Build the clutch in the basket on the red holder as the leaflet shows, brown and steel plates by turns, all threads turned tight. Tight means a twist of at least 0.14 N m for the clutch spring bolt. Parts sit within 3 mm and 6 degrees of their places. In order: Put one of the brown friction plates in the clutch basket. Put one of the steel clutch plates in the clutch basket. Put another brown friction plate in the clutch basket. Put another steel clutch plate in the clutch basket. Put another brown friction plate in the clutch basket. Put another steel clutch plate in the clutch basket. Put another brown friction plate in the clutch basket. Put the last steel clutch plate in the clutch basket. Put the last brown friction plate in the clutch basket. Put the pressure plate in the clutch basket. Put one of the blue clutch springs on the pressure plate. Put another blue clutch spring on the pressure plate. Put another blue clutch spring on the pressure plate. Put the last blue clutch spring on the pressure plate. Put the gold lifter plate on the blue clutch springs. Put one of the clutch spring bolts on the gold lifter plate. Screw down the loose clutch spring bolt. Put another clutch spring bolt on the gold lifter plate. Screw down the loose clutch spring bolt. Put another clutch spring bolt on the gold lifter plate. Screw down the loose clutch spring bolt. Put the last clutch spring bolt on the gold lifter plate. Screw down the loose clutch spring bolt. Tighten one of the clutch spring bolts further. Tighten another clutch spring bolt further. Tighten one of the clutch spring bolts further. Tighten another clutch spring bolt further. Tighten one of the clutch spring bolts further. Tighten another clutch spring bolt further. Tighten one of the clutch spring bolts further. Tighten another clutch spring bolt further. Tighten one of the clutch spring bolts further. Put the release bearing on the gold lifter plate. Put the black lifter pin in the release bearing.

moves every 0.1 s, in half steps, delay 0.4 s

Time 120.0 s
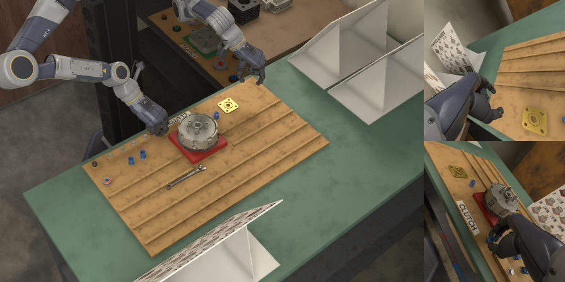C550 R465817529500600500592500461008t515537624i524562625m506557625r490540563l479539556e382729499 L540800569500600500403500522022t515479624i515427625m506457574r490460566l479461560e487781642

Lt499508502i501491502m499499512
Rr499501498l500501498 Lt499519501i502482501m498487533
Lt500527499i505476499m497458546
Lt500524497i508477497m499446536
Rr500502499l500501499 Lm502453515
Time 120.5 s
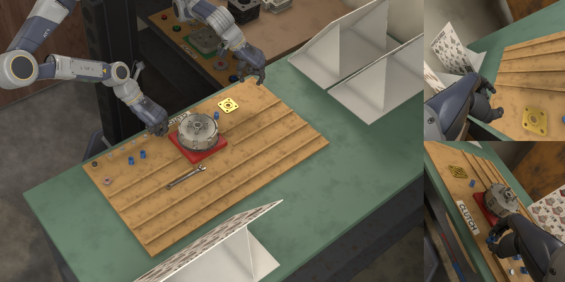C550 R465817529500600500592500461008t515536624i524561625m506557625r491540558l479540553e382729499 L540800569500600500403500522024t515480625i515426626m506457575r490460566l479461560e487781642

Lm503474502
hold
hold
R500490502 Lt500494501i500505501m500502500
R501480502 Lt500485501i500514501m500511500
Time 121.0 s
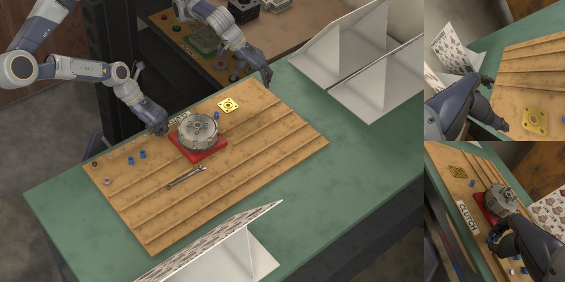C550 R465817529500600500592500461008t515536624i524561625m506557625r490542556l478542551e382729499 L540800569500600500403500522096t515511623i523395624m505400626r490460566l479461560e487781642

R504470501 Lt500485501i500514501m500511500
R504458499 Lt500488500i500511500m500511500
R511436498500496500500t502509498i498493498r500501500e517436479 Lt500487500i500511500m500512500
R520420494500494500500t502509497 Lt500486500i500511500m500512500
R532416487500492500500 Lt500486500i500511500m500512500
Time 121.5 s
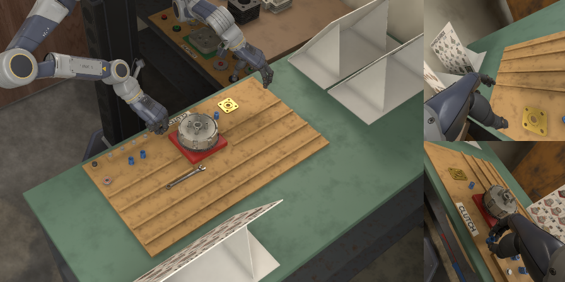C550 R465814529500600500592500461008t515536624i524561625m506557625r490542556l478542551e382727499 L540800569500600500403500522083t515501624i524405626m506401626r490460566l479461560e487781642

R543424484500490500500 Lt500490500i500512500m500512500
R561450478500486502500i499492497 Lt500491500i500512500m500512500
R577474471500482500500t502510497e580426492 Lt500498500i500506500m500512500
R584488467500480498500 Lt500497500i500504500m500506500
R582498466500480500500t502511497m500497499 Lt501500499m500501499
